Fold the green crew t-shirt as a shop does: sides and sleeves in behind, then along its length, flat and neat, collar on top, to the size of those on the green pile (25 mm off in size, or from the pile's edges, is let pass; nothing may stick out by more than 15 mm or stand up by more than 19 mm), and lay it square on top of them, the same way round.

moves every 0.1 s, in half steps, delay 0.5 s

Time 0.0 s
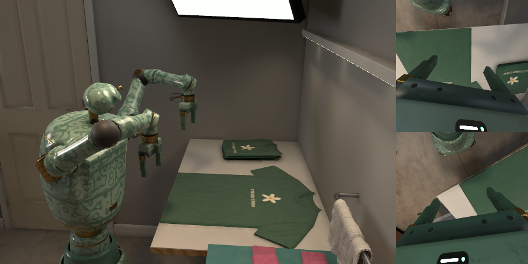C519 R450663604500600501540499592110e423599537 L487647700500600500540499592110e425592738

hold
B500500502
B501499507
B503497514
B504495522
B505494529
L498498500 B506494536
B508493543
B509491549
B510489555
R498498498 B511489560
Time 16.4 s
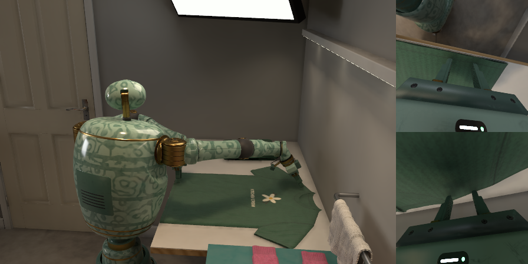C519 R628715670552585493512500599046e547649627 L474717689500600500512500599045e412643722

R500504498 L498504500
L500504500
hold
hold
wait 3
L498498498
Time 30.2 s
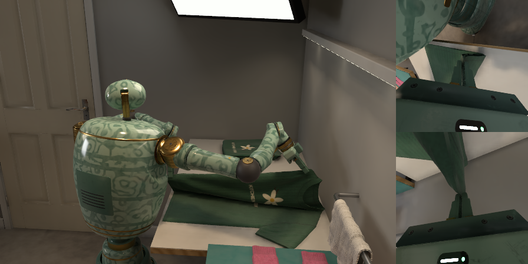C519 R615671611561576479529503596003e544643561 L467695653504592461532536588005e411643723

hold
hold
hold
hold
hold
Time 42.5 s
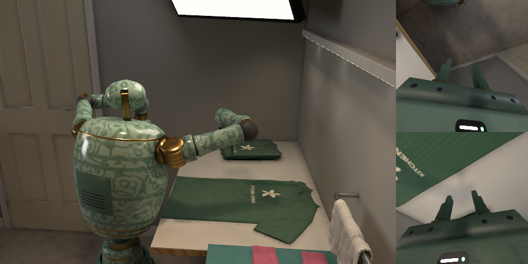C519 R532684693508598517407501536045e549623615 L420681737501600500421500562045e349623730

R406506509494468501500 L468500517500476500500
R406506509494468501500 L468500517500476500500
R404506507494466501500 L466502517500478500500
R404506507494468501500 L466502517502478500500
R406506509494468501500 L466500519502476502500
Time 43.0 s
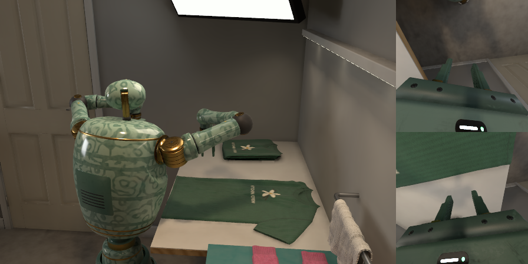C519 R507686696504599513400503507045e544620629 L411682742500600500410500543045e341624728

R408506509494468501500 L468500517500476502500
R406506507494468501500 L468502517500476500500
R404506507494468501500 L466502517500476500500
R404506507496468500500 L466502517500476500500
R406506509496468500500 L468500517500476500500
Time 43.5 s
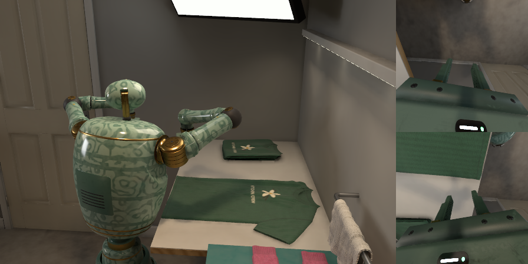C519 R484688698501600508402503480045e536619643 L403682747501600500403500524045e335625725

R410506507494468501500 L468500517500478500500
R426504505496474500500 L473500513500482500500
R446502503498482500500 L481502510502486500500
R472500503 L490500505
R492500501500496500500
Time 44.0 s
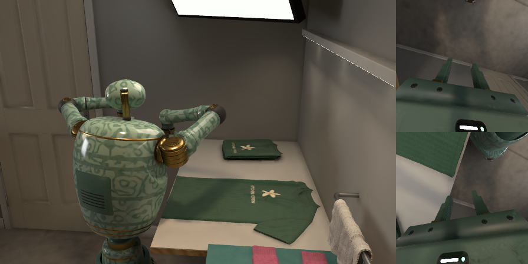C519 R457690701500600502414501449045e516620662 L394683752500600500400500500045e328626722

hold
hold
hold
hold
hold
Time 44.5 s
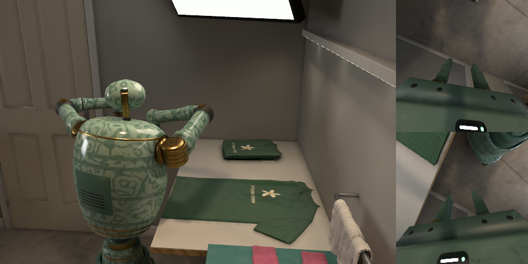C519 R444691702500600500422500437045e506622668 L389683755500600500401500490045e326627720

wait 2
B500500499
B500502496
B500504491
B500506486
B500508481
B500510476
B500512472
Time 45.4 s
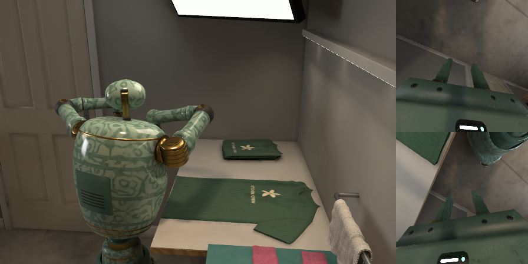C519 R445691702500600500422500437045e507622667 L390683755500600501400500490045e326627721

B501514467
B501516462
B501517458
B501519454
B501521450
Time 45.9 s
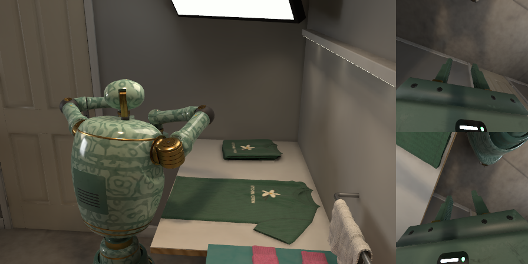C519 R448691701500600500418500443045e507622662 L397683758500600501400500498045e331627729

B501523446
B501524442
B501525438
B502527435
B502529432
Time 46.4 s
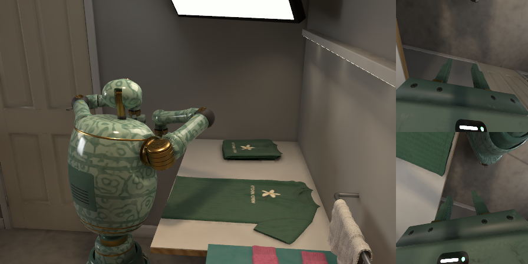C519 R454691699500600500410500457045e506622652 L413683764500600500401500514045e343627746

R500500500 B502530428
B502531425
B502532423
B502533421
B503534419
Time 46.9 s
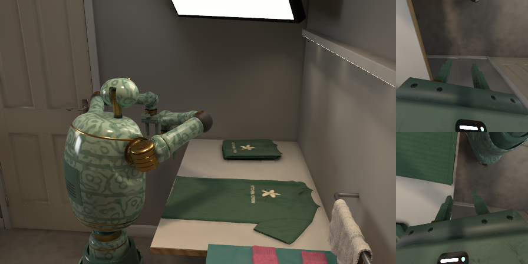C519 R462691696500600500403500477045e504622640 L435683767500600500406500534045e361627762

B503535417
B503535415
B503536414
B503536413
B503536412
